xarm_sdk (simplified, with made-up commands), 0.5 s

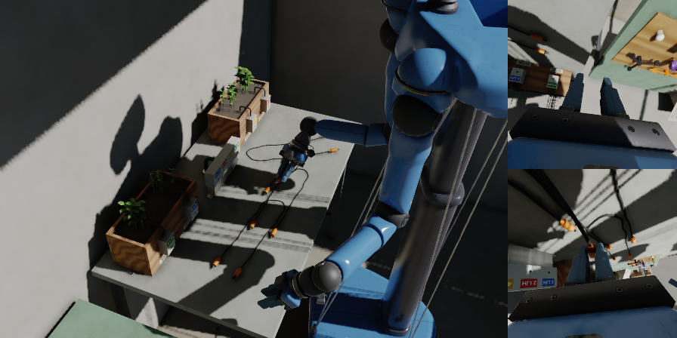R 410 -160 93, 41 50 -76, -78 63 0, 14. L 412 437 168, 70 -10 -71, 14 99 0, 30. Base. Camera 357 1228 1350, 9 -75 -66, -99 -12 1
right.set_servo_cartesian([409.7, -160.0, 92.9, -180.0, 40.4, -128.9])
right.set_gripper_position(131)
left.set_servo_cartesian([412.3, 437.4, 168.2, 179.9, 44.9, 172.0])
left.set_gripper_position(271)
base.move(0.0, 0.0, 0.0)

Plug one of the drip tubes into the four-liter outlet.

right.set_servo_cartesian([457.0, -169.2, 111.3, -179.9, 41.5, -150.3])
right.set_gripper_position(0)
left.set_servo_cartesian([412.4, 437.4, 168.4, 179.9, 44.9, 172.0])
base.move(0.0, -0.1, 0.0)
